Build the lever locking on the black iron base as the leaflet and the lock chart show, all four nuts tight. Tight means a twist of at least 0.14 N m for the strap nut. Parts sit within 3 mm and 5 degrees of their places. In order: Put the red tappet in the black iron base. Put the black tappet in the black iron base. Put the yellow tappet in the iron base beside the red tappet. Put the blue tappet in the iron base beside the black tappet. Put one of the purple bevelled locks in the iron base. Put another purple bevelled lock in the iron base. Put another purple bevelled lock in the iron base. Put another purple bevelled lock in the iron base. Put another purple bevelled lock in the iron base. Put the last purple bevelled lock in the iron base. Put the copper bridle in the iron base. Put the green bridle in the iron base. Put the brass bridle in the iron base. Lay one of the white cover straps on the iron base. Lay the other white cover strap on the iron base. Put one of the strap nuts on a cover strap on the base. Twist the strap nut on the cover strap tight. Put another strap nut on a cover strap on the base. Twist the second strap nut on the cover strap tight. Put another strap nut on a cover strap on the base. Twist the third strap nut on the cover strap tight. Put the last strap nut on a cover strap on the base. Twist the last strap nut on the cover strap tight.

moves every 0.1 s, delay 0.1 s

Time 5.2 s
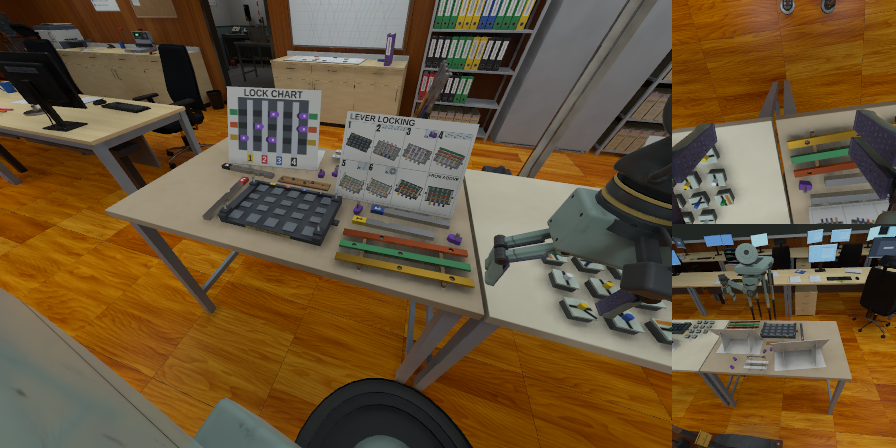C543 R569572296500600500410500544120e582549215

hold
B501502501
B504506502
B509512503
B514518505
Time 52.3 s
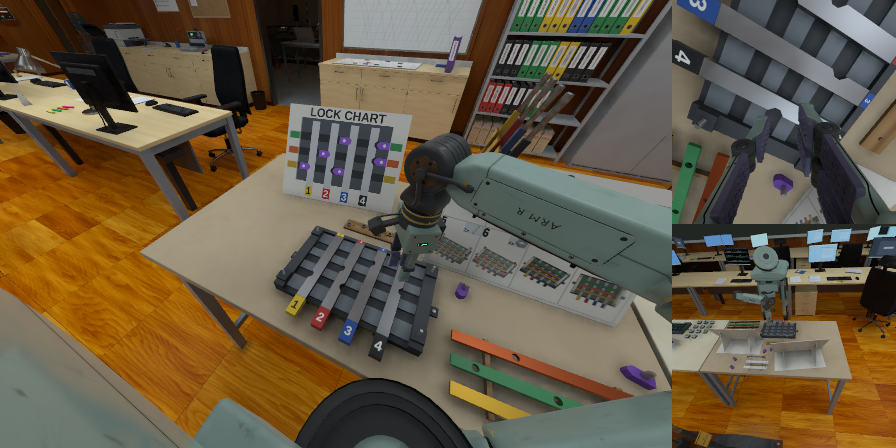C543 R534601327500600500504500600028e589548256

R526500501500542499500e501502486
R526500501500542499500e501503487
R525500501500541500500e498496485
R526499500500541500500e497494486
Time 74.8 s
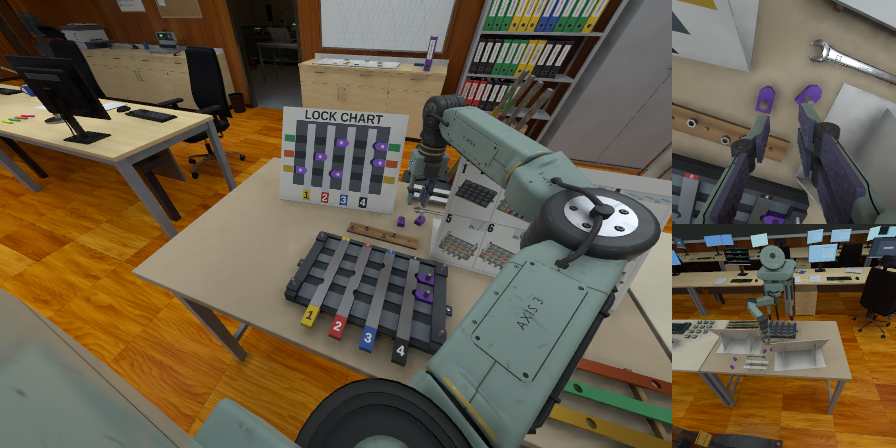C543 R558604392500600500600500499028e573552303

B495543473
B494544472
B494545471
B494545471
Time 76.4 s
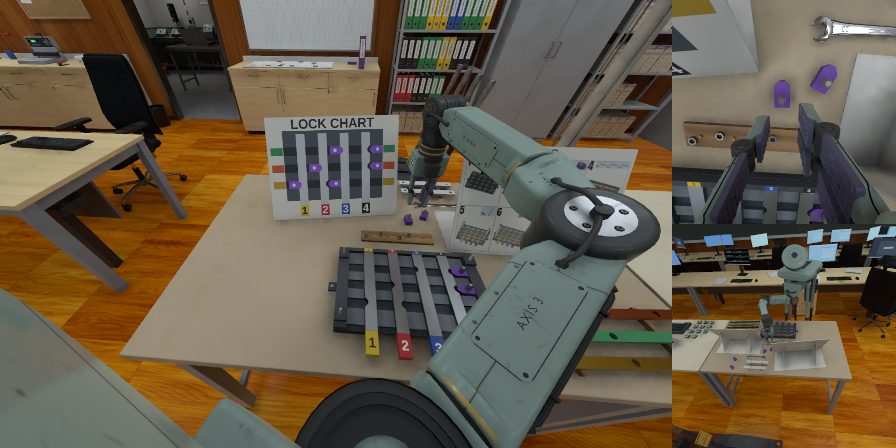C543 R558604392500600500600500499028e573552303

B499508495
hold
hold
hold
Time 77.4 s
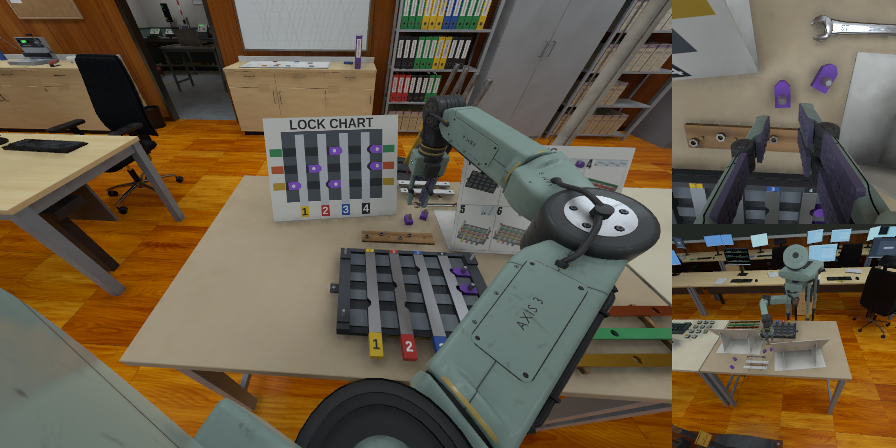C543 R558604392500600500600500499028e572552303

R499534505500498500500
R499534504
R499527503
R500518501
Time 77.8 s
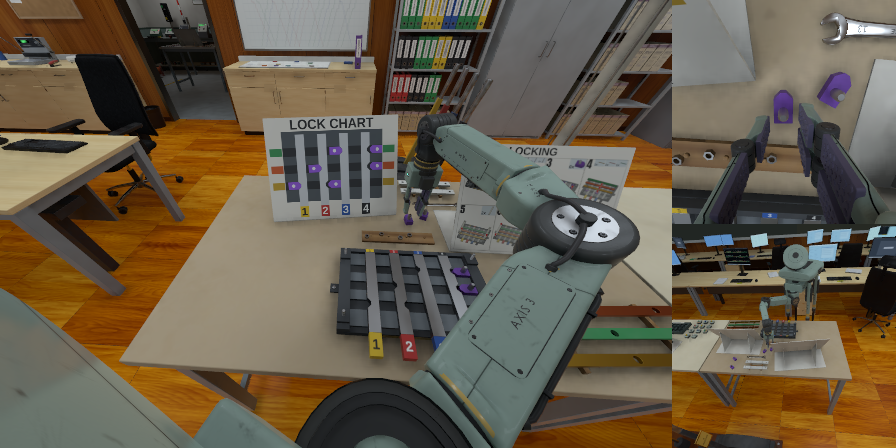C543 R558616393500600500600500502028e573558304

R500509500
hold
hold
R500500500500500500472
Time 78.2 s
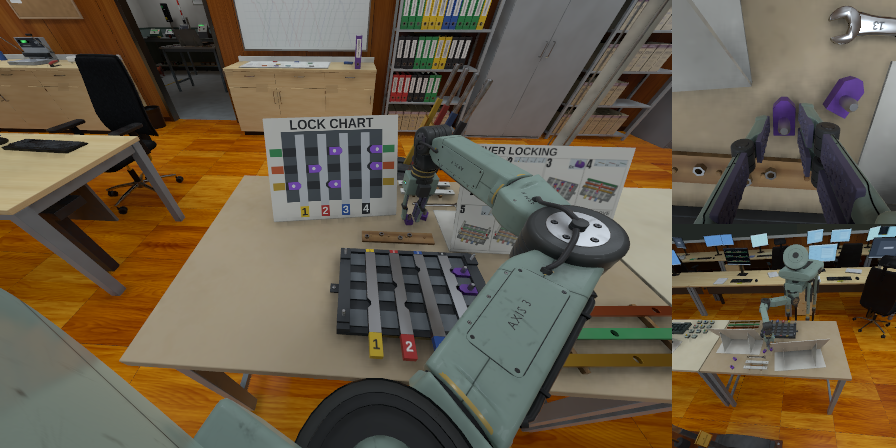C543 R558621394500600500600500502028e573560305

hold
hold
hold
hold
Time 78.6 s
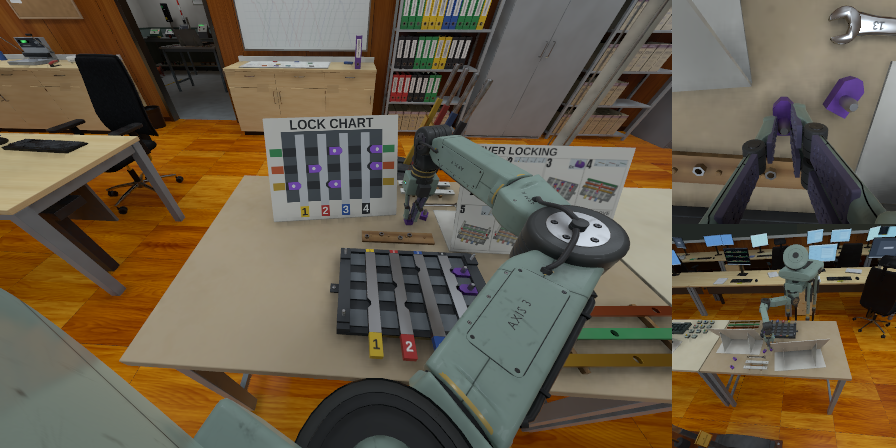C543 R558621394500600500600500502010e573560305

hold
hold
hold
hold
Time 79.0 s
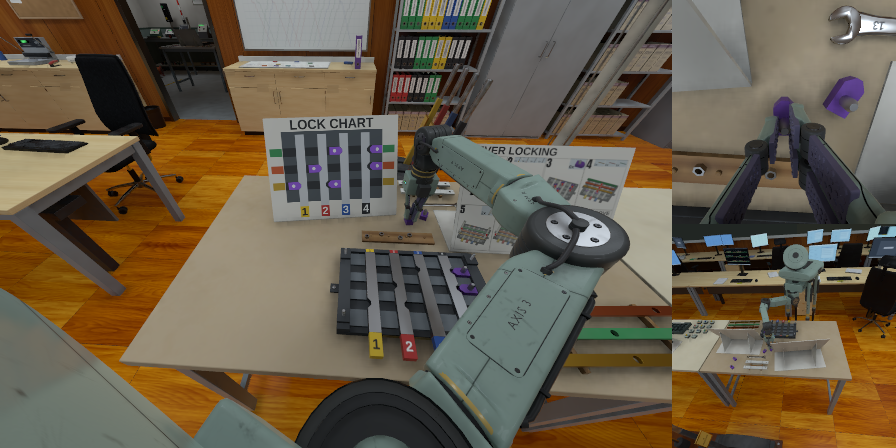C543 R558621394500600500600500502009e573560305

hold
hold
hold
R500490500
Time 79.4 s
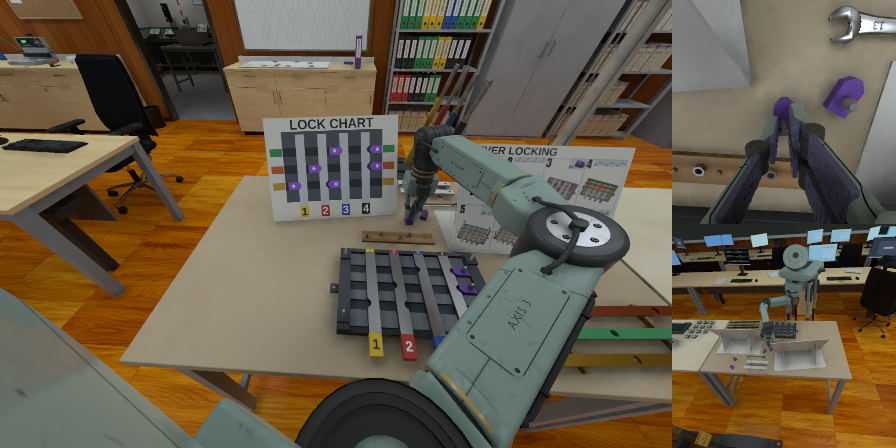C543 R558621394500600500600500502009e573560305

R500477499500501500500
R498460495500509500500
R494452488500520500500
R486461470500530500500
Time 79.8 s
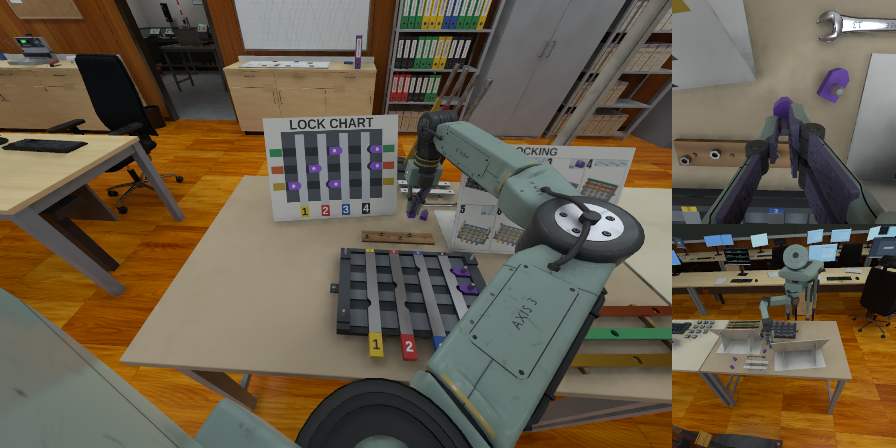C543 R557609392500600500600500493009e573556304

R478479452500536500500e518481463
R474493442499540501500e522492458
R473498440499543501500e522501460
R473500440499545501500e518499461
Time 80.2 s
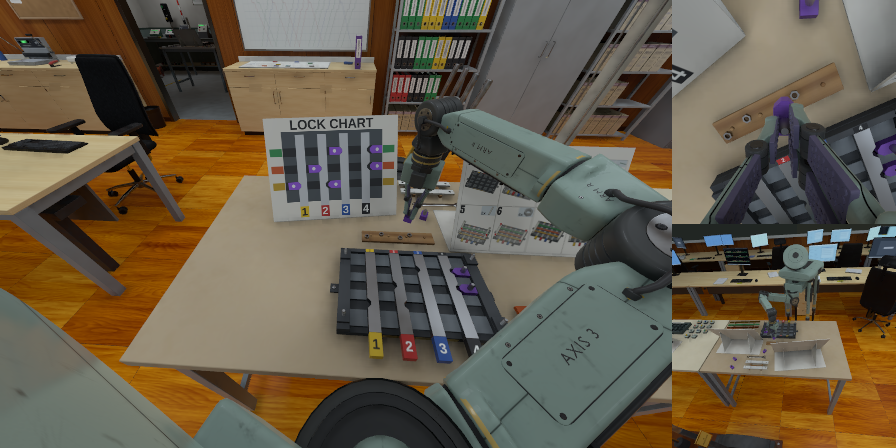C543 R548601373501600501582500443009e578547290

R472500439499546501500e516502462
R472500440499543501500e511499465
R472502440499541501500e511504467
R474508444499537501500e509503469
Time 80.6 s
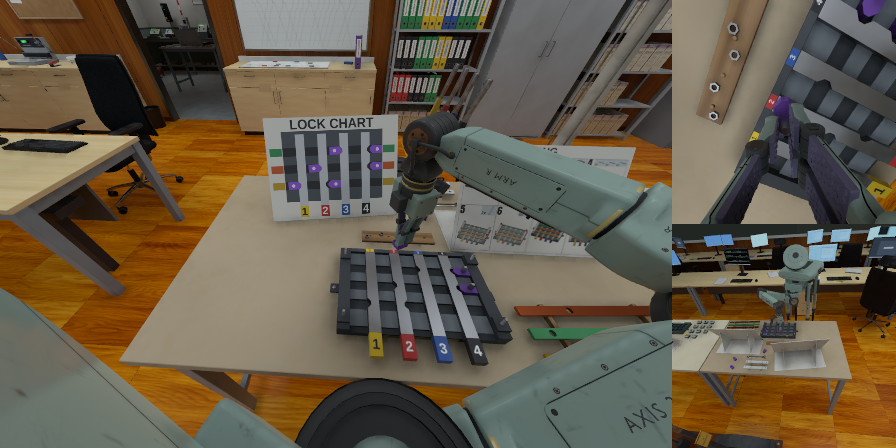C543 R536601347501600501531501405009e585547273

R478517451499530502500
R485523467499520501500
R492524484499510501500
R497516495
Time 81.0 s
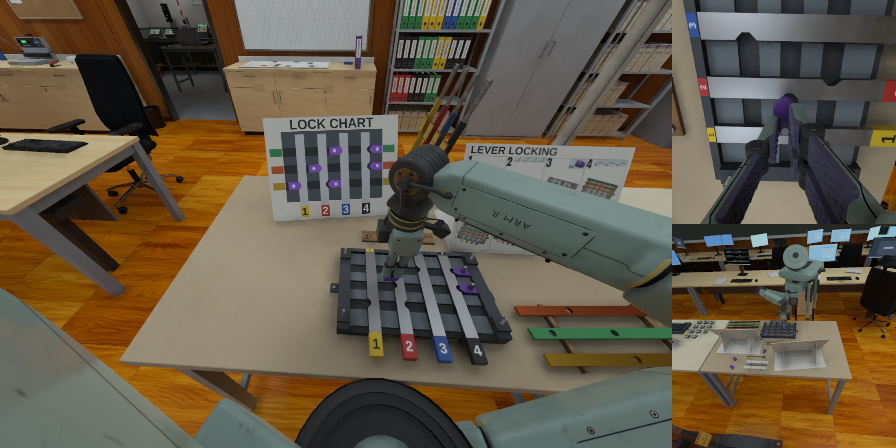C543 R528608330501600501494501400009e588547262

R499506499
R500500500
hold
hold
hold
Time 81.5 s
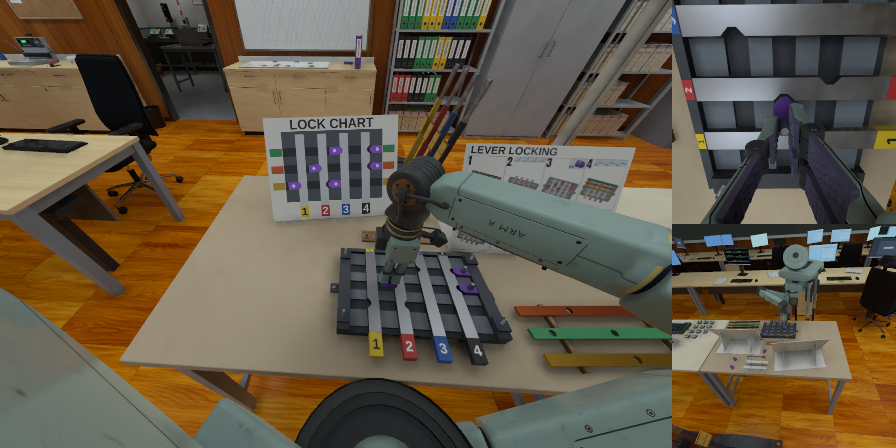C543 R528611329500600500493500400009e588548262

R500500500
R501501500
hold
R500500500
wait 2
R499500500499500500500
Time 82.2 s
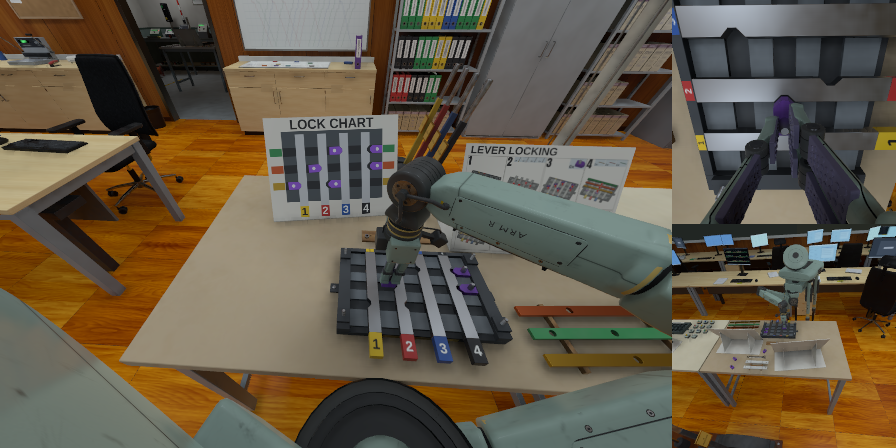C543 R528611329500600500493500400009e588548262

R498502501497501500500
R498504502496501500500
R499505502495500500500
R499504501494500501500
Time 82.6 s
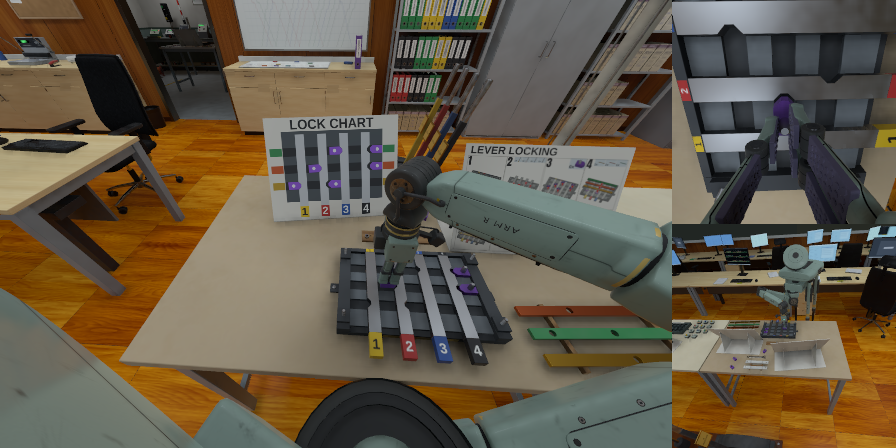C543 R528612330500600497492497400009e588548264

R500504501493500501500
R500504501494500500500
R500504501
R500503501
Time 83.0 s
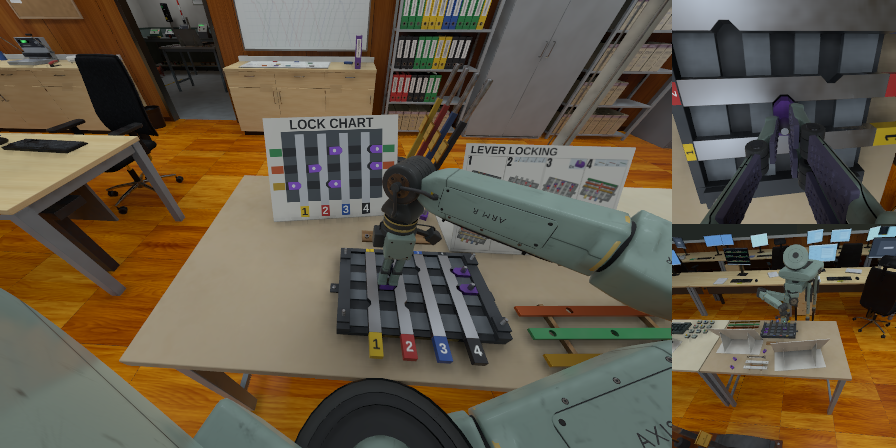C543 R527614330499599488492488401009e587548269

R500502501
R500501501503500500500
R500500499508500500500
R501501498510500500500
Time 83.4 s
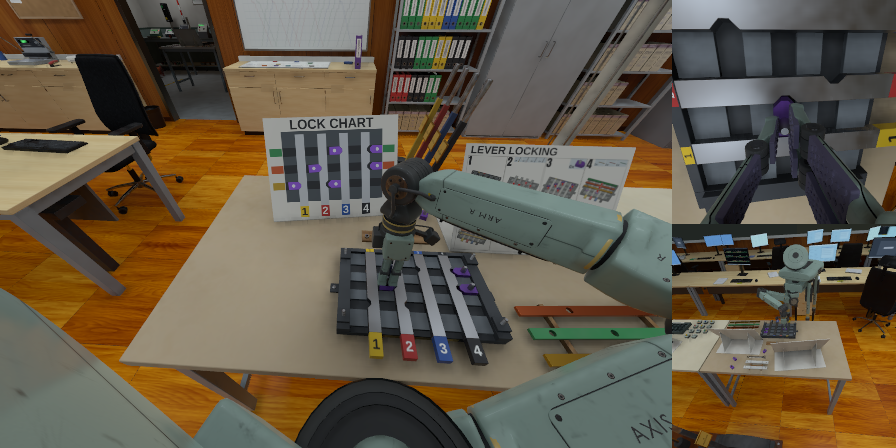C543 R527615330500599488492488401009e587549269

R501502498508500500500
R502503499505500500500
R501502499
R501501500
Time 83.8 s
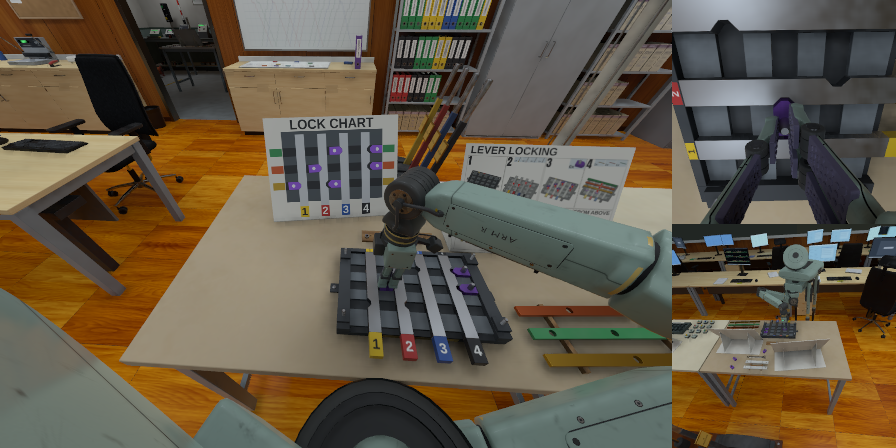C543 R528616329500600500492500400009e588549263

hold
hold
R500500500500500500511
hold
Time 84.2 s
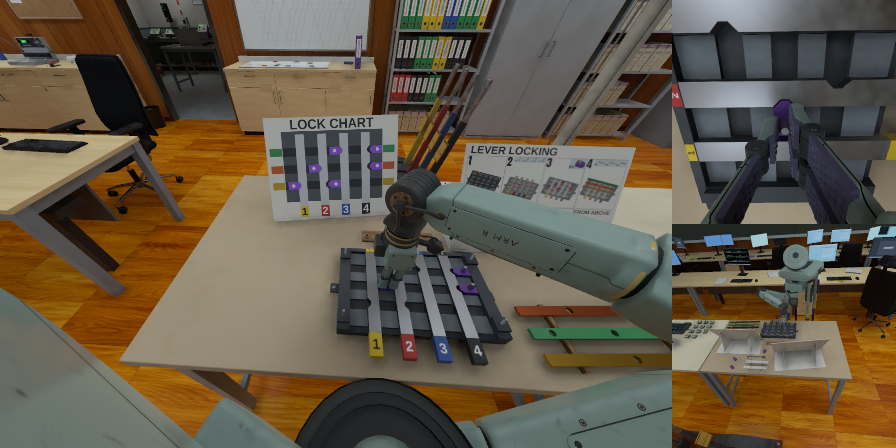C543 R528617329500600500492500400009e589550262

hold
hold
R500499499
R500490499
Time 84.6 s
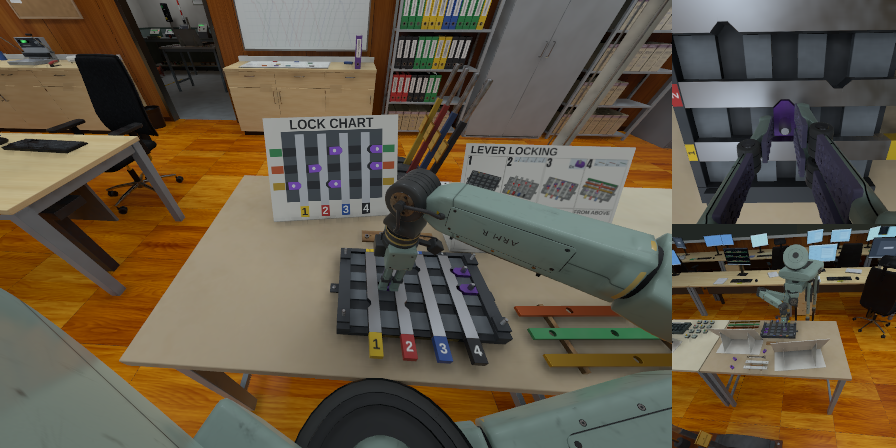C543 R528617329500600500492500400020e589550262

R501480501500500499508
R506468509500495499500e497492504
R512462520499488498500e496494511
R522472534499483497500
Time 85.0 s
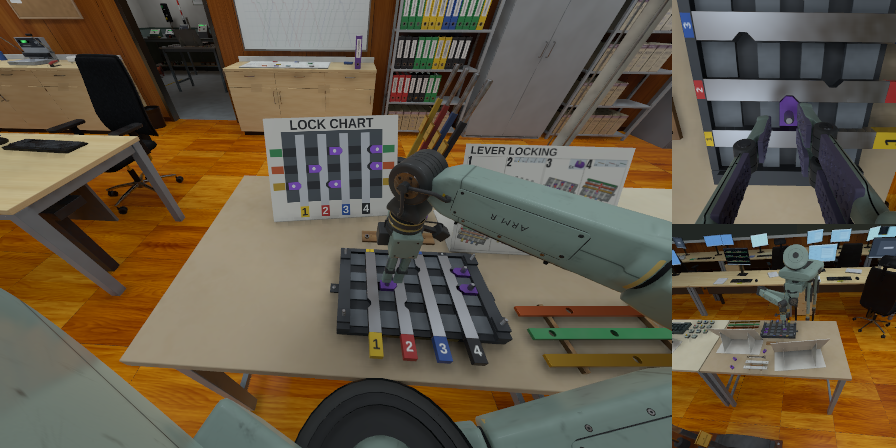C543 R530607332501600500497500400028e588547262

R529488545499479496500
R533498552499476496500
R534501554500474495500
R534501554501473494500
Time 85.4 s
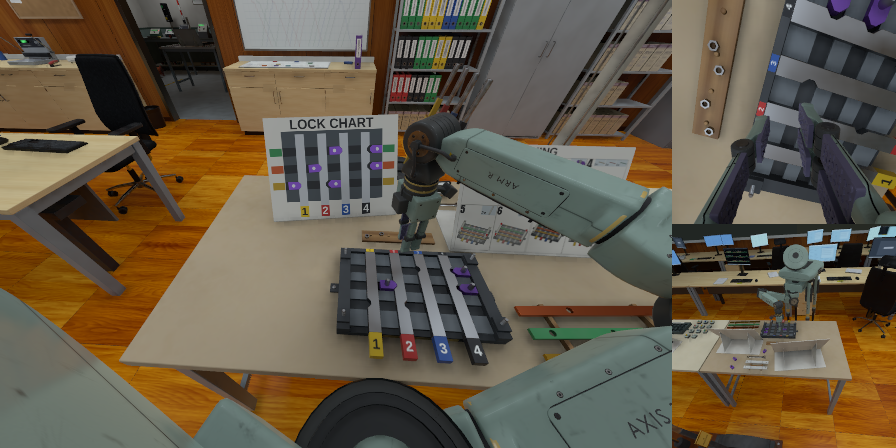C543 R542601351505600500528498404028e586548272

R533501553502473494500
R534500554502472494500
R534501554503472494500
R533501553503474495500
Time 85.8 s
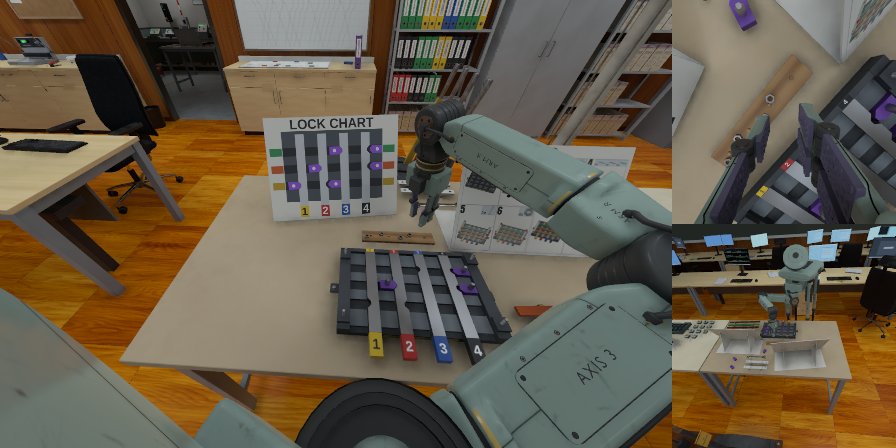C543 R555601373512599504562496422028e582551285

R534502554503475496500
R532509550504478496500
R528518544504482496500
R519524529503488497500
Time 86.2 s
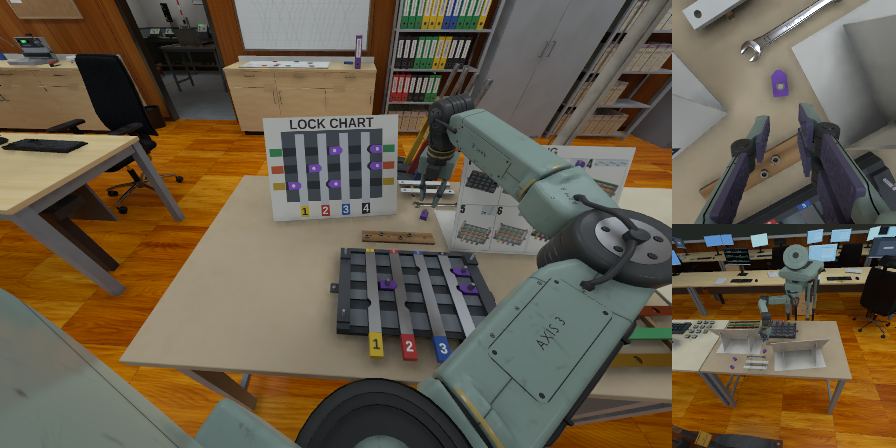C543 R569603394513598512584495447028e577556297

R509524515502494498500
R503516504
hold
hold
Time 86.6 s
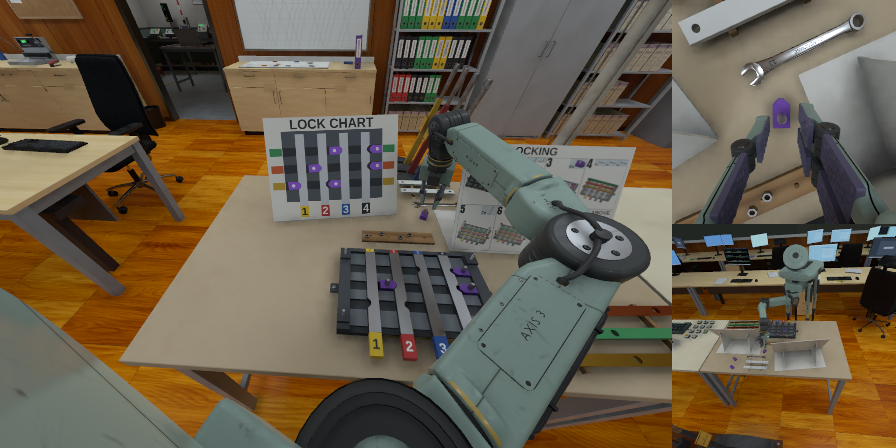C543 R572611399514598515588494454028e576561301

hold
R499512500
R499522499
R500524500
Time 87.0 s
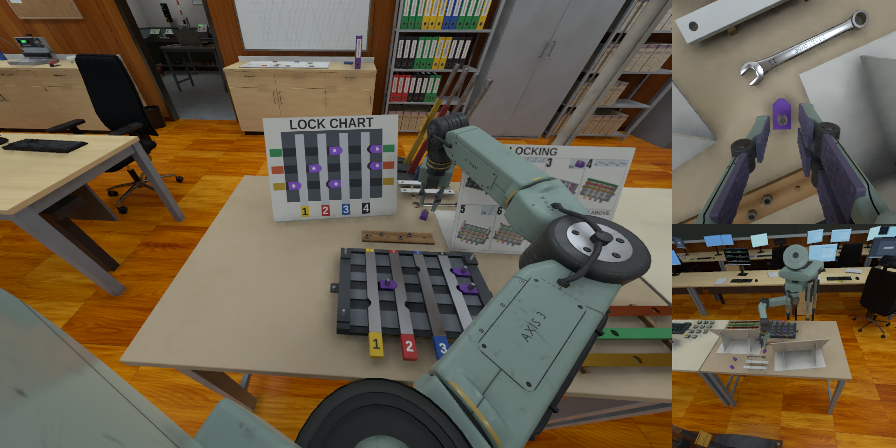C543 R572614399515598515588494453028e576562301

R501517501
R500509501
hold
hold
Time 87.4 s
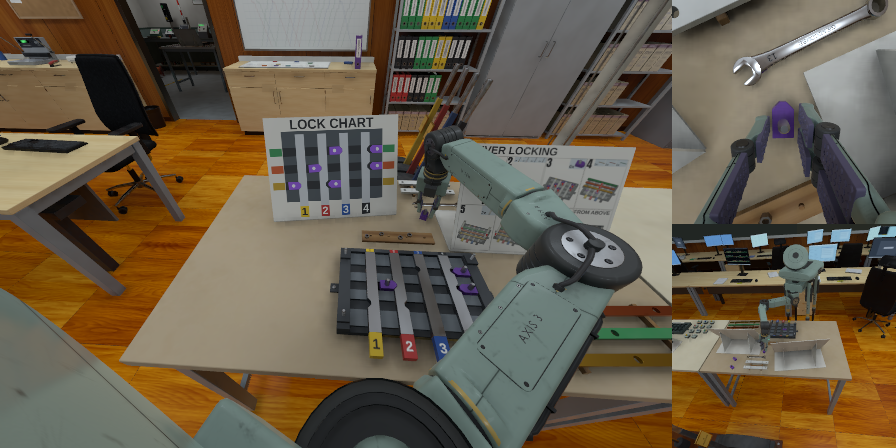C543 R572620399515598515588494453028e577565301

hold
R500500500500500500472
hold
hold
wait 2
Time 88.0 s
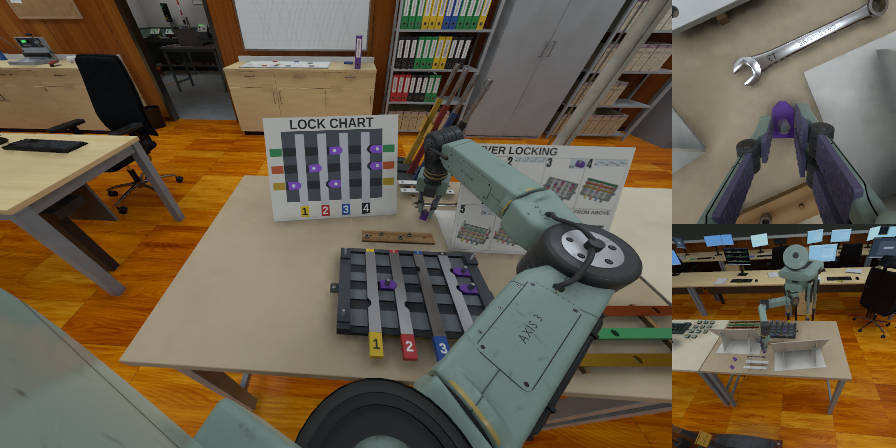C543 R572620399515598515588494453017e577565301

hold
hold
hold
hold
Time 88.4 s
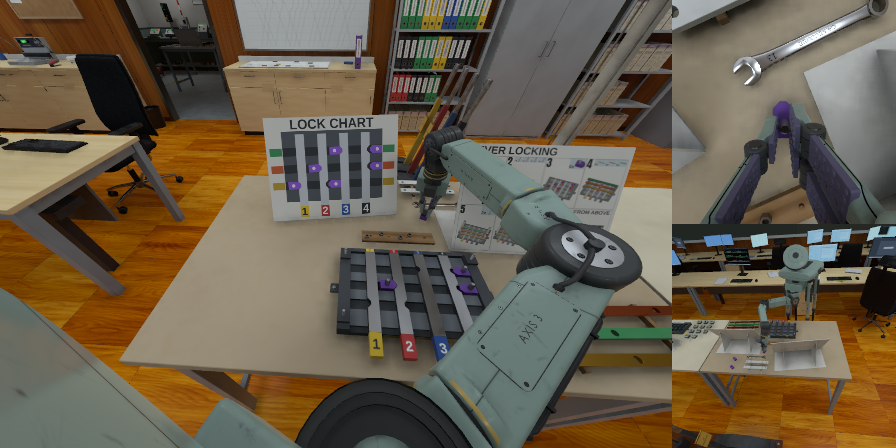C543 R572620399515598515588494453010e577565301

hold
hold
hold
R500490500
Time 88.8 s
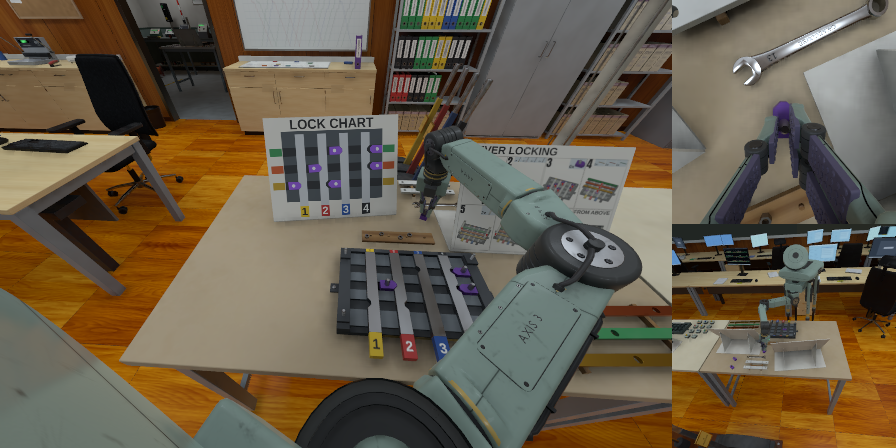C543 R572620399515598515588494453010e577565301

R500479500
R496463497
R489455492
R473463481e502482490
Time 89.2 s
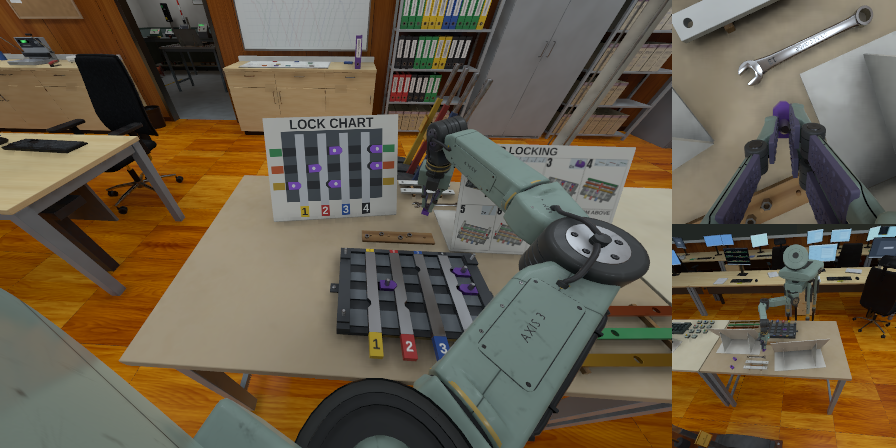C543 R571612399514598515588494453010e576561301

R459479471500501500500
R455492461499510500500
R458498454499521501500
R469500445499532501500
